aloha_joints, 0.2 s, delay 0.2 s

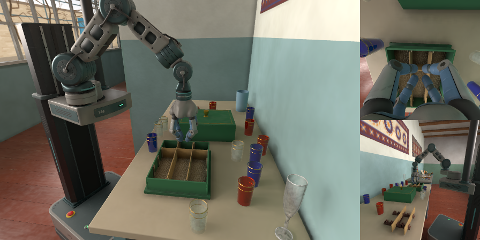R joints 37 -67 38 104 2 39 47, 539 95 105, 1 -2 -100, 95 -30 2, 21, tips 0 -20 155, 20 0 155, 0 19 155, -19 0 155. Torso joints 566. Base. Camera 933 -508 481, -52 76 -39, 83 56 -2
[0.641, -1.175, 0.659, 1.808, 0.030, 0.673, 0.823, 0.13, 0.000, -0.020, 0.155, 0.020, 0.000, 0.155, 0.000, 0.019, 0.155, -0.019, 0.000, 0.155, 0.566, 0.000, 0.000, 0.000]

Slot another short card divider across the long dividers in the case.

[0.524, -1.266, 0.525, 1.830, 0.027, 0.795, 0.796, 0.17, 0.000, -0.023, 0.157, 0.024, 0.000, 0.157, 0.000, 0.024, 0.157, -0.024, 0.000, 0.157, 0.566, 0.000, 0.000, 0.000]
